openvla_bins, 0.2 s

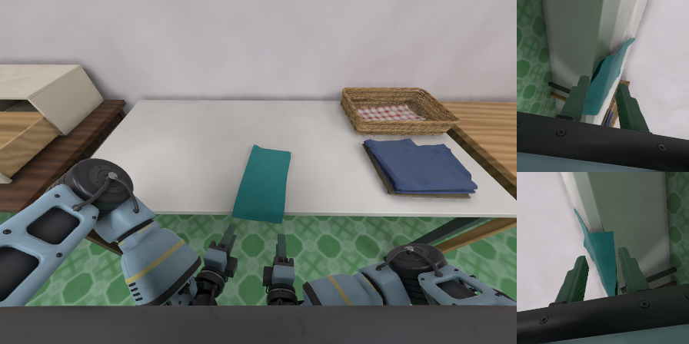R 64 208 528, 8 -57 82, -5 82 57, 40. L -78 181 536, 24 -52 82, 5 -84 -54, 36. Base. Head 0 50. Camera 545, 0 -64 -77

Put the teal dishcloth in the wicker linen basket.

128 127 135 136 129 127 146 129 127 131 132 129 128 83 128 128 128 128 128
